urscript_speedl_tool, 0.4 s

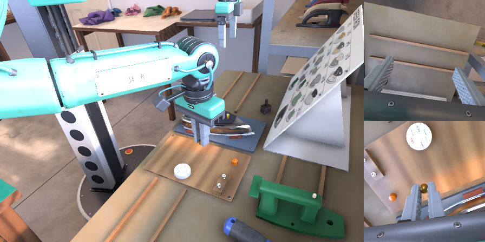R 7 383 451, 0 100 -1, -70 0 72, 11. L 128 267 827, -1 100 1, 48 0 88, 91. Base. Camera 1254, -6 58 81, 99 11 0

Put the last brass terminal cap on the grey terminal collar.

speedl(in_tool([-0.122, 0.133, -0.052, 0.00, 0.00, 0.00]), a=5) # right
rq_move(239) # right
speedl(in_tool([0.000, 0.000, 0.000, 0.00, 0.00, 0.00]), a=5) # left
rq_move(44) # left
set_base([0.000, 0.000, 0.000])
